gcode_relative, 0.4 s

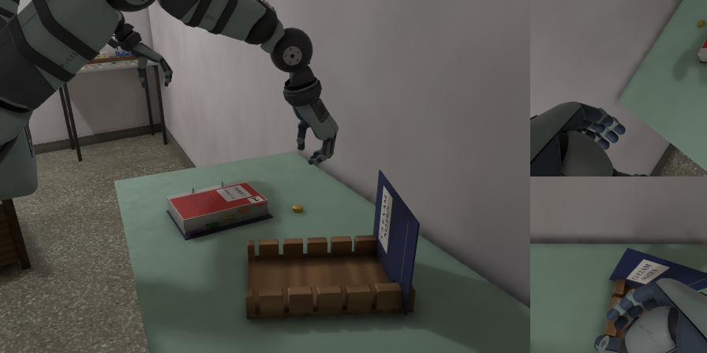R 600 -222 222, -6 52 -85, 58 -67 -46, 18, tips 13 24 104, 18 55 105, 3 55 106, -11 55 102. L 466 401 278, -1 1 -100, -96 26 1, 50, tips 13 -8 105, 18 -70 105, 3 -71 105, -10 -71 102. Base. Camera 171 -893 488, 41 83 -37, 89 -46 -4

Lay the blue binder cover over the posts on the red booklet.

T1 G91 G1 X30.1 Y-68.0 Z3.2 A-11.5 B-4.0 C11.4 S18.7
T2 G91 G1 X0.0 Y0.0 Z0.0 A0.0 B0.0 C0.0 S49.8
